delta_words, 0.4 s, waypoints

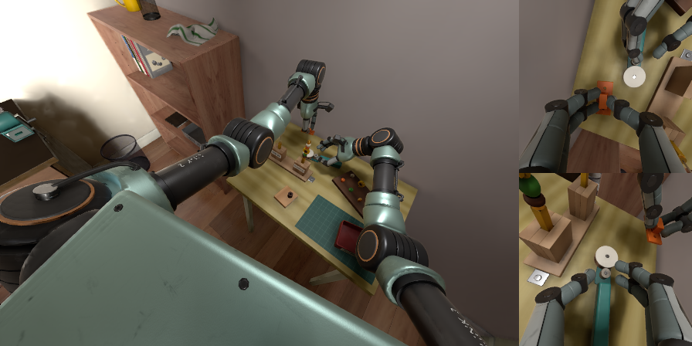R 244 575 478, -54 72 44, 31 -32 90, 27, tips 0 -22 145, 12 21 147, -12 21 147. L 197 530 567, 19 98 5, -41 12 -90, 6, tips 0 9 145, 12 -14 147, -12 -15 147. Base. Camera 631, 0 83 55, 100 0 0

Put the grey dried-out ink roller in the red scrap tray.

R left 2 down 2 away 6 tipright 1t500500500i500501500m500500499 L right 1 up 1 near 1 ccw 1 close 6t500479489i500520491m500520491 B500500500
